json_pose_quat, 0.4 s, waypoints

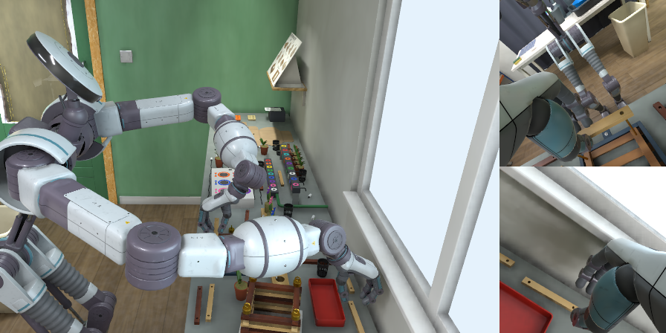R 973 -348 133, 1 -1 -100, 100 1 1, 34, tips 21 31 153, 33 85 154, 9 85 154. L 565 -9 140, 1 -1 -100, 100 2 1, 10, tips 22 -41 153, 34 -71 155, 8 -72 154. Base. Camera 594 -1276 976, 6 90 -42, 100 -5 3
{"right": {"position": [0.973, -0.348, 0.133], "rotation": [0.004, 0.705, 0.709, 0.000], "gripper": 0.034, "thumb": [0.021, 0.031, 0.153], "index": [0.033, 0.085, 0.154], "middle": [0.009, 0.085, 0.154]}, "left": {"position": [0.565, -0.009, 0.140], "rotation": [0.007, 0.701, 0.713, -0.002], "gripper": 0.010, "thumb": [0.022, -0.041, 0.153], "index": [0.034, -0.071, 0.155], "middle": [0.008, -0.072, 0.154]}, "base": [0.000, 0.000, 0.000]}

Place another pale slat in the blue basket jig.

{"right": {"position": [0.973, -0.348, 0.134], "thumb": [0.021, 0.030, 0.153]}, "left": {"position": [0.565, -0.009, 0.103], "gripper": 0.000, "thumb": [0.025, -0.064, 0.145], "index": [0.032, -0.060, 0.151], "middle": [0.008, -0.063, 0.150]}}
